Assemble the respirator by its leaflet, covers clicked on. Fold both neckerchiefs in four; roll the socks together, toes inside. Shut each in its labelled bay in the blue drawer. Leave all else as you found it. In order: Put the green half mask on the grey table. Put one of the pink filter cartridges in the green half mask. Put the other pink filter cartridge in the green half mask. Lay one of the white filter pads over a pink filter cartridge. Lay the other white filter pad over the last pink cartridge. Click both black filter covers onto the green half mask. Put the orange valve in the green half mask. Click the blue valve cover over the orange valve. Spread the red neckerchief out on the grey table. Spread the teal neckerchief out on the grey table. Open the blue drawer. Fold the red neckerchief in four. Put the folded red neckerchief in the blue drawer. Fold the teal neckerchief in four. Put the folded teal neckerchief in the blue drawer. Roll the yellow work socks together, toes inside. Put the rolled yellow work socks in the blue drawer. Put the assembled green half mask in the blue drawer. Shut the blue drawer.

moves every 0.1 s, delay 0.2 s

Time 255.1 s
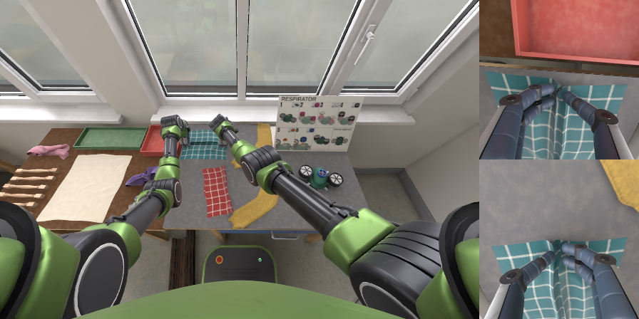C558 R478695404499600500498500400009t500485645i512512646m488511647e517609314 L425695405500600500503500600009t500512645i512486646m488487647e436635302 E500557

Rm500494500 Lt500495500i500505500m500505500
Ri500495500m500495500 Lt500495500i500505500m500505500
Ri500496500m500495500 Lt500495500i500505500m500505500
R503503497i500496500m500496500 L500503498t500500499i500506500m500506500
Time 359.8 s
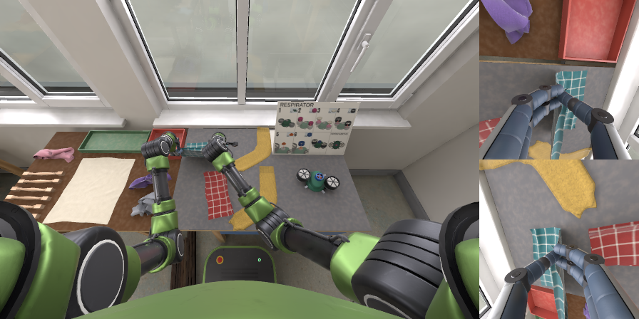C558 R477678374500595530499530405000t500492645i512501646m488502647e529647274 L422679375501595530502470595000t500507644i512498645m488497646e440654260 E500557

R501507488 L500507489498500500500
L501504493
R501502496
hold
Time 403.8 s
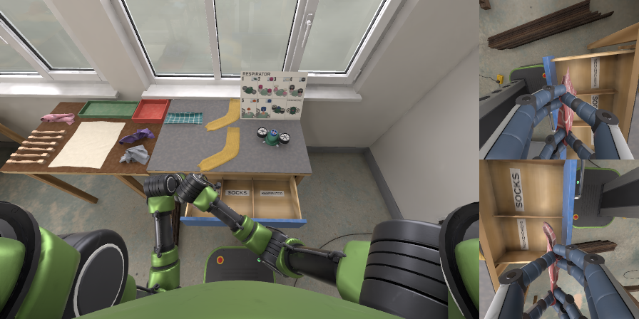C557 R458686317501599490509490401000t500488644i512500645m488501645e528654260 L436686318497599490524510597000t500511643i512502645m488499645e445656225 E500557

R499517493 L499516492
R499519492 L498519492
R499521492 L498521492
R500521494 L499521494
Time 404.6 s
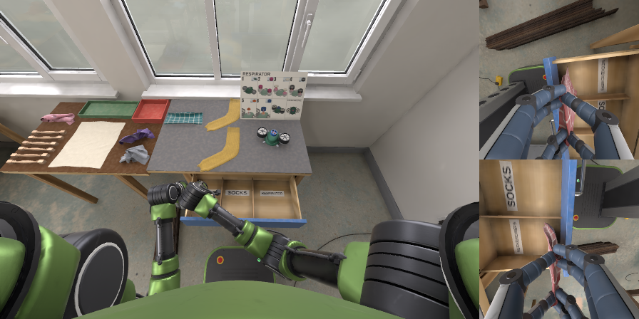C557 R457699314502599490508490401000t500488644i512500645m488501645e531655258 L435699315497599490524510596000t500511643i512502645m488499645e446655219 E500557

R501515516506500501500 L501514516506500499500
R502513518507500501500 L501513517506500499500
R502513518507500501500 L501513517506500499500
R502513518507500500500 L501513517507500498500
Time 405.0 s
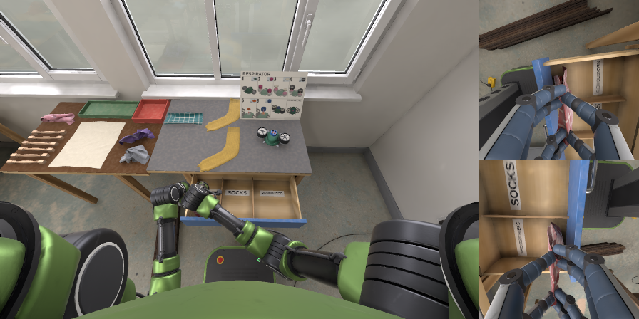C557 R457704319501600495509495400000t500488644i512500645m488501645e531655258 L435704320499600495525505597000t500511643i512502645m488499645e446655220 E500557

R501513518507500500500 L501513518507500498500
R501512518507500501500 L500513518507500498500
R501512517507500501500 L500512518507500499500
R502513517507500501500 L501512517507500499500
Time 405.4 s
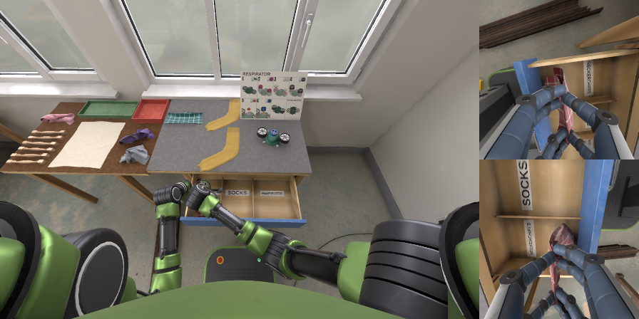C557 R457709326500600503509503400000t500488644i512500645m488501645e531655259 L436709326501600503525497597000t500511643i512502645m488499645e446656223 E500557

R502513517507500501500 L501513517507500499500
R502513518507500501500 L501513518507500498500
R502513518507500501500 L500513518507500498500
R502513518507500501500 L501512518507500498500
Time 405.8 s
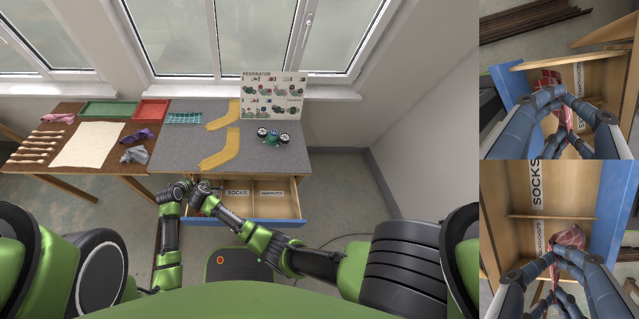C557 R458714332500599510509510401000t500488644i512500645m488501645e530654260 L436714333503599510525489596000t500511643i512502645m488499645e446656225 E500557

R502513518507500501500 L501513517507499499500
R502513517507500501500 L501513518507499499500
R502513517507500501500 L501513518507500499500
R501513518507501501500 L501512518506500498500
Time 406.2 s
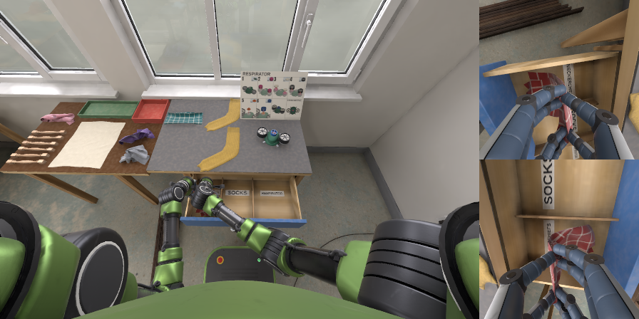C557 R458718339499598518509518402000t500488644i512500645m488501645e529654261 L436718339504598518524481595000t500511643i512502645m488499645e445657228 E500557

R501513518507501501500 L500513517506500498500
R501513518507500500500 L500513518507500499500
R502513517507500500500 L500513517507500499500
R502511516506500501500 L501511516506500499500
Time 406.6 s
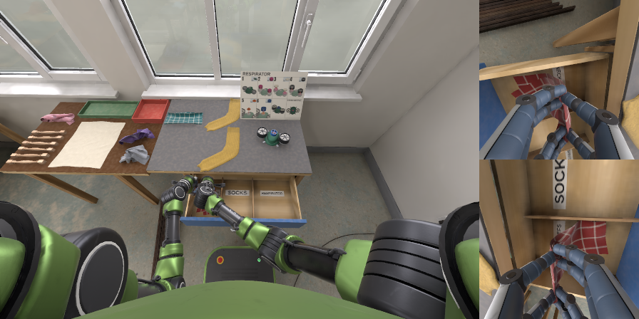C557 R458723345498597526508526404000t500488644i512500645m488501645e527653263 L436723346507597525523474594000t500511643i512502645m488499645e444657232 E500557

R502510514506500501500 L501510514506500499500
R502508512505500501500 L501508511505500499500
R501506509 L501506508
R501503505 L500503505
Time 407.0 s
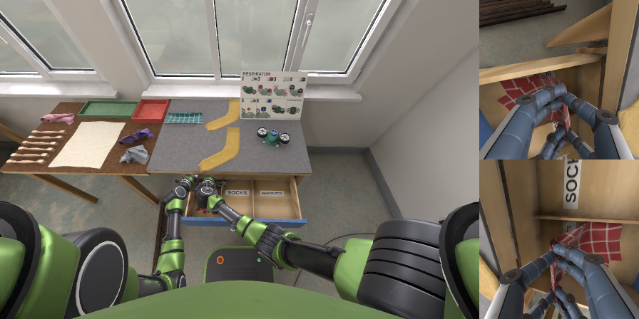C557 R458727351498595532508532406000t500488644i512500645m488501645e526652265 L436727351508595531523468592000t500511643i512502645m488499645e444658235 E500557

R501501502501500500500
L500500500501500500500
hold
hold
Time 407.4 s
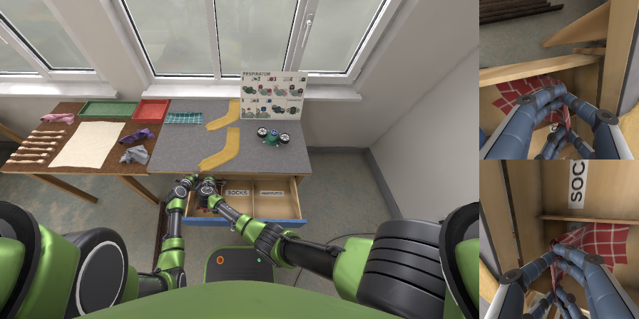C557 R458728352498594534508534406000t500488644i512500645m488501645e525651266 L436728353508594533523466591000t500511643i512502645m488499645e444658237 E500557

hold
R501500499
R501497498 L501496498499500500500
R500493495499500501500 L501491496498500500500
R500487491497500501500 L500486492497500500500
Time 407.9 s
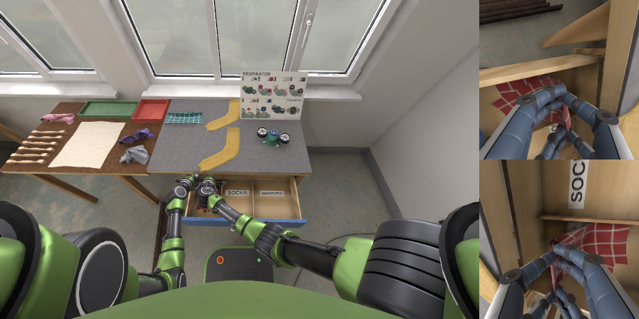C557 R458727352498594534508534406000t500488644i512500645m488501645e525652266 L436728353508594533523466591000t500511643i512502645m488499645e444658236 E500557

R500483488495500500500 L500482489495500501500
R499479486494500500500 L500479486494500501500
R500478485493500499500 L500477485493500502500
R500477485493500499500 L500477484493500502500
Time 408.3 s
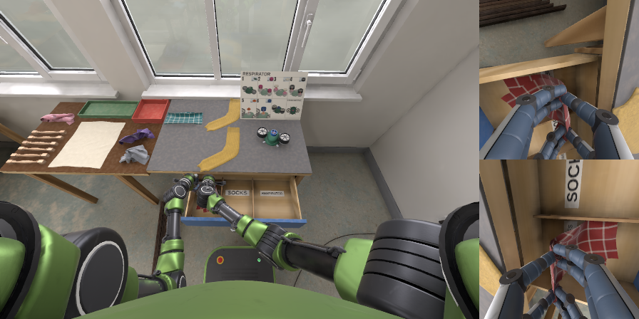C557 R458723349497596529508529405000t500488644i512500645m488501645e527653264 L436723350508596528523471593000t500511643i512502645m488499645e444658234 E500557

R500476485493500499500 L499476484493500502500
R499476484493500499500 L499476484493500502500
R499476484492500500500 L500476484493500502500
R500476484492500500500 L500476484493500502500
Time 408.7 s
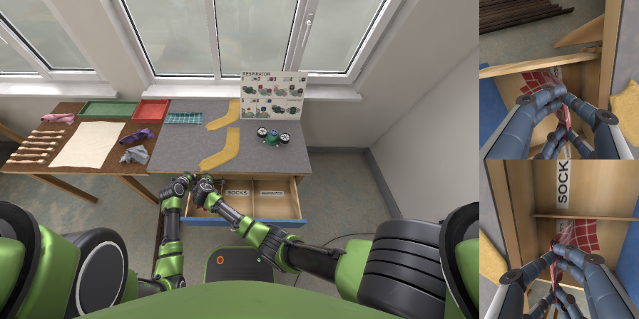C557 R458715344498598521508522403000t500488644i512500645m488501645e528653262 L436715344505598521524479595000t500511643i512502645m488499645e445657231 E500557

R500476484492500499500 L500476484492500502500
R500476484493500499500 L499476485492500501500
R498475485494501498500 L498476487493501500500
R497475487494503497500 L497476489494503498500
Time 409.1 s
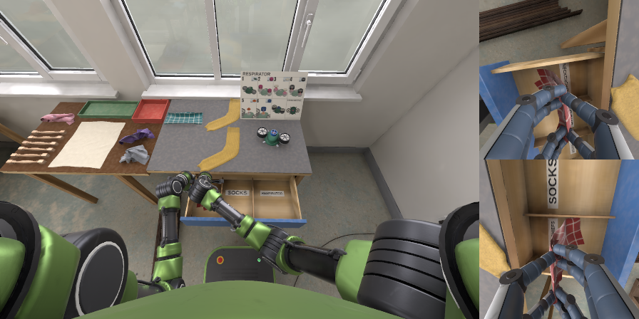C557 R457707338499599513508513401000t500488644i512500645m488501645e529654262 L436707339503599512524487596000t500511643i512502645m488499645e445657230 E500557

R495474488495504496500 L495477492495504496500
R494474490495505495500 L495478494496506495500
R493473491496506494500 L494478495496506494500
R493473491495506493500 L494478495496506494500
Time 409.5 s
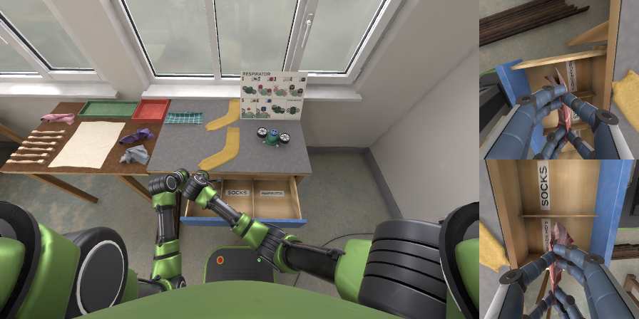C557 R455698334504600506504506400000t500488644i512500645m488501645e525652263 L434699336508600505529493595000t500511643i512502645m488499645e445657232 E500557

R493473490495507494500 L494477495495506494500
R493475491495507494500 L494480495495507493500
R492479491496508493500 L493483497495508492500
R490483493496508492500 L493490498495509491500
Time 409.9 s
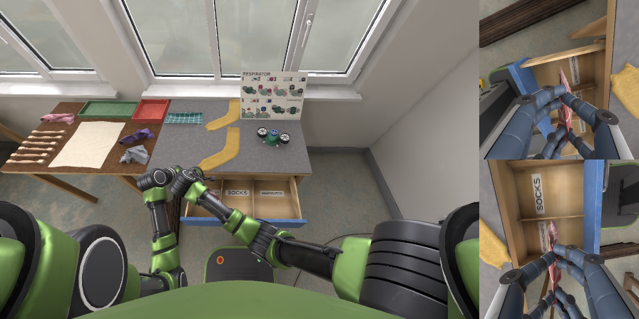C557 R453690331511599500497501400000t500488644i512500645m488501645e518649266 L432692334515599500534495594000t500511643i512502645m488499645e444658238 E500557

R489489494496509491500 L491496501496509490500
R488493496496510491500 L491500502496510489500
R487496496496510490500 L491502503495510488500
R486496496496510491500 L491503503495511488500
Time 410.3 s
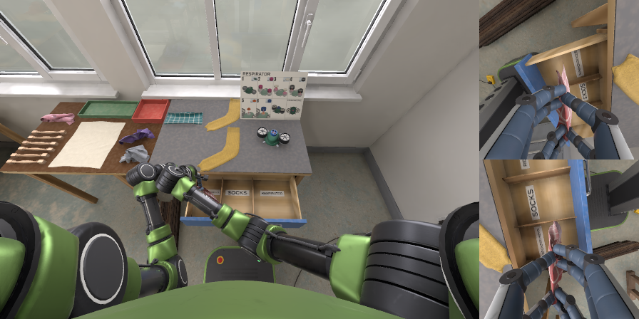C557 R450686329520598494487497401000t500488644i512500645m488501645e509644270 L429690334526596493544495590000t500511643i512502645m488499645e442658246 E500557

R486496496495510491500 L491503502495511488500
R487496497495511491500 L491502501495511489500
R488496497495511491500 L492502501494510489500
R488496497495510492500 L493502501494510490500
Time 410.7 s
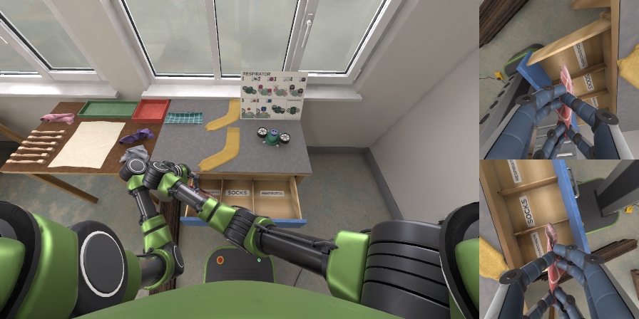C557 R445685328530594486474493404000t500488644i512500645m488501645e499635275 L427691335537591483554493584000t500511643i512502646m488499645e437658255 E500557

R489496497496509493500 L495502501494509490500
R491497497496508494500 L496502501495508492500
R493497497497506495500 L497501500496506494500
R496497497498504497500 L498500500497505496500
